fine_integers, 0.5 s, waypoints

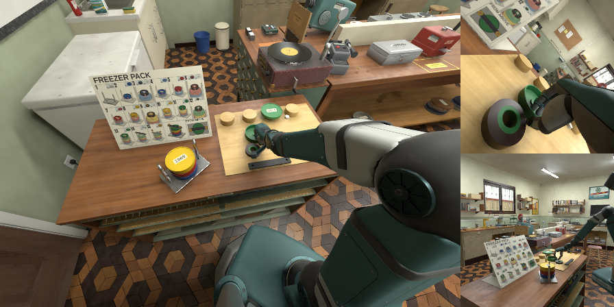R 463 322 853, 25 9 -96, 70 67 24, 13, tips 15 33 124, 21 61 126, 4 61 126. Base. Head 30 56. Camera 2 208 1421, 49 28 -83, 49 -87 0
46253,32249,85340,11711,26922,2716,1305,1521,3282,12423,2110,6082,12551,439,6093,12567,0,0,0,5178,9760

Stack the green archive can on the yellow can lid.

46169,32213,85028,11710,26913,2729,360,1521,3782,12423,2110,5582,12551,439,5493,12567,-2,6,-3,5169,9759
